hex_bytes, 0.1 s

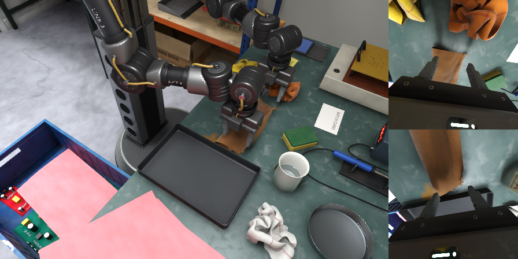R 131 669 492, 0 100 0, 82 0 -57, 68. L 259 670 677, 0 100 -1, 82 -1 -57, 68. Base. Camera 741, 0 79 61, 100 0 0

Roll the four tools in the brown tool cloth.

8027BD8057FA8038015058027C080280580B800511800800800
